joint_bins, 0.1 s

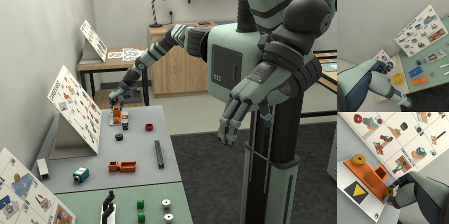R joints 97 106 40 70 9 -14 -89, 254 -693 31, 1 0 -100, 93 -38 1, 10, tips 14 22 104, 14 54 105, 5 37 61, -8 35 53. L joints 154 -10 -77 113 -72 -22 -13, 397 396 442, 0 0 -100, -100 0 0, 81, tips 13 10 103, 18 -89 104, 3 -89 105, -11 -90 102. Torso joints 821. Base. Camera 750 775 710, -43 -80 -42, -87 49 -3

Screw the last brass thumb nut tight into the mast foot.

128 128 128 128 128 128 128 55 127 127 128 128 129 128 128 128 128 128 128 128 128 128 128 128 128 128 128 255 128 128 128 128 128 128 128 128 128 128 128 128 128 128 128 128
